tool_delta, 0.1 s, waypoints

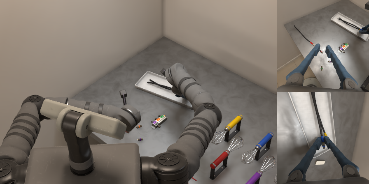R 165 1476 1568, 22 87 45, 49 -49 72, 10. L -104 1382 1348, -7 68 73, 100 7 3, 22. Camera 1515, -3 68 73, 100 4 0

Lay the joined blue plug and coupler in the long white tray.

R499496513500501501490 L500500500
